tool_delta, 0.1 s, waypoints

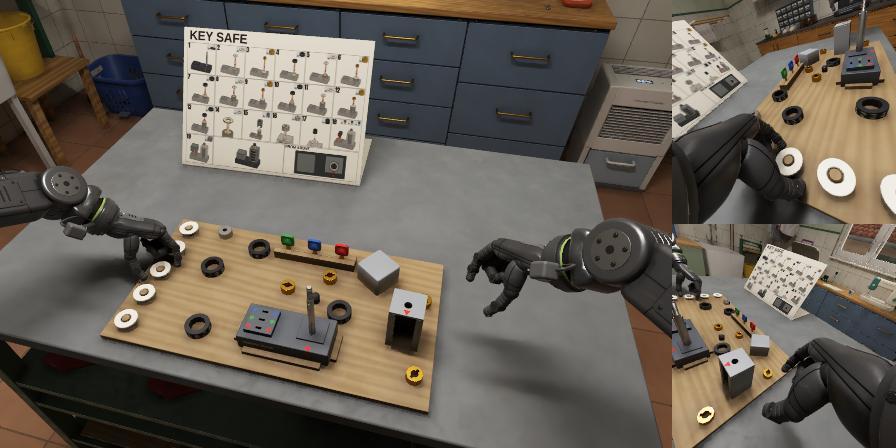R 195 496 390, -40 91 -8, -19 0 98, 30, tips 13 10 105, 13 69 105, 6 36 62, -8 34 56, -18 33 50. L -315 614 538, 19 93 -33, -86 0 -51, 31, tips 13 -9 104, 13 -69 105, 5 -37 63, -9 -33 56, -18 -33 50. Base. Camera 638, 0 69 73, 100 1 0

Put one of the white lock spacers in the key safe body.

R500500500500500500499t500500500i500500500m500500500r500500500l500501499 L501500497501501499499t499500500i500500500m501500500r500500500l500500500 B500500500
